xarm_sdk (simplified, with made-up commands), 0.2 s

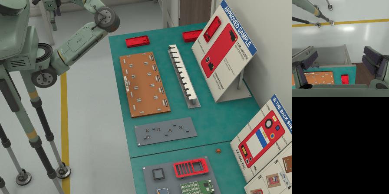R 273 319 208, 0 0 -100, 0 100 0, 120. Base. Camera 584 -1300 1203, 5 72 -70, 99 -11 -5
arm.set_servo_cartesian([272.9, 319.1, 208.1, 180.0, 0.1, -180.0])
arm.set_gripper_position(850)
base.move(0.0, 0.0, 0.0)

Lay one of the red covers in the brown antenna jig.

arm.set_servo_cartesian([273.8, 319.7, 207.5, 180.0, 0.0, -180.0])
base.move(21.5, 10.2, 0.6)
